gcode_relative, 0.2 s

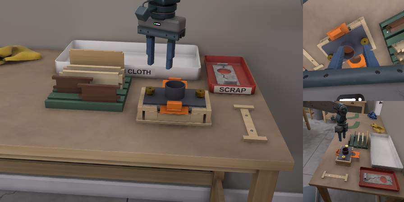R 597 159 172, 2 0 -100, 69 72 1, 42. Camera -186 422 496, 84 -26 -47, -28 -96 2

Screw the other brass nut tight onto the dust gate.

G91 G1 X-23.8 Y-7.3 Z11.0 A-0.2 B0.2 C19.2 S55.0
